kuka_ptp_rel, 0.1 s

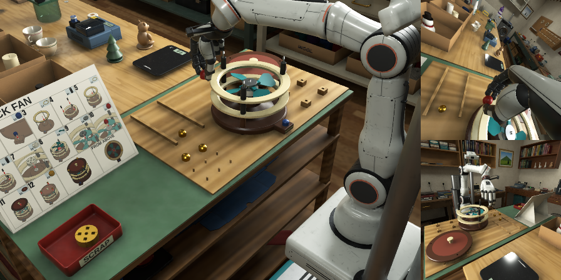R joints -7 -1 96 -37 61 18, 639 26 193, 1 0 -100, 94 -35 1, 21, tips 21 46 176, 33 89 177, 9 87 177, -14 60 80, -31 59 73. Torso joints 305. Base. Camera -240 860 883, 56 -54 -62, -71 -70 -3

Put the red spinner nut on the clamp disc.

PTP_REL {A1 3.82, A2 -2.28, A3 1.67, A4 5.38, A5 -1.16, A6 -8.28}
GRIP(6.0)
